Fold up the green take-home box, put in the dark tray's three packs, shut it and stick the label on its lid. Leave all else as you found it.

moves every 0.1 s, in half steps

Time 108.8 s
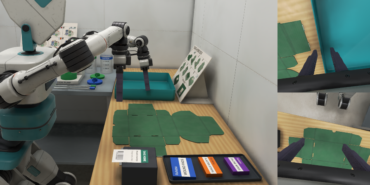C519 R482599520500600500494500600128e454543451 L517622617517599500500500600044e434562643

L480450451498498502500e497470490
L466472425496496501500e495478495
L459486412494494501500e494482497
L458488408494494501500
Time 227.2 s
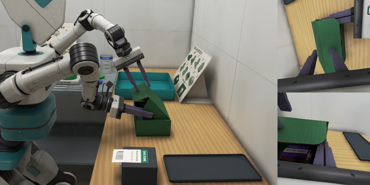C519 R517618513597524503502504400002e458547459 L509597537547588502412547496044e439530600

R500498500500500500516
hold
hold
hold
hold
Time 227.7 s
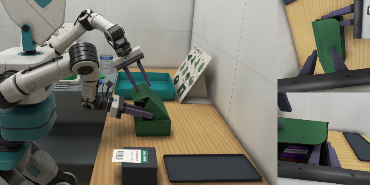C519 R517617513597524503502504400018e458547458 L508597537547588502412547495044e439530600

hold
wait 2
R494500501
R464492499
R432482495e494486503
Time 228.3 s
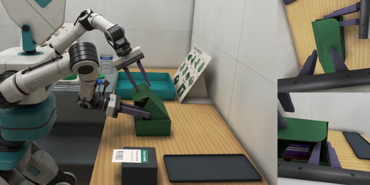C519 R514617513597524503502504400018e458547459 L508597537547588502412547495044e439530600

R431478485497500506500e483472492
R449482471492500513500e472462468
R485488450488498527500e448450418
R518492438487496541482e432464372 L500502500
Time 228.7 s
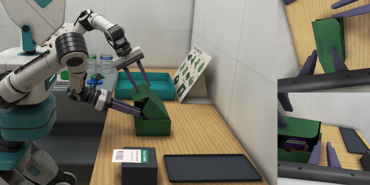C519 R504613504592539502503497400018e451539450 L508597537547588502412547495044e439530600

R550496454498494544500e444510361 L496508499
R577498482513492542500e468546393 L494514499
R593498496521492541500e484540437 L492516499
R596496503525494540500e497520477 L492514499500498500500
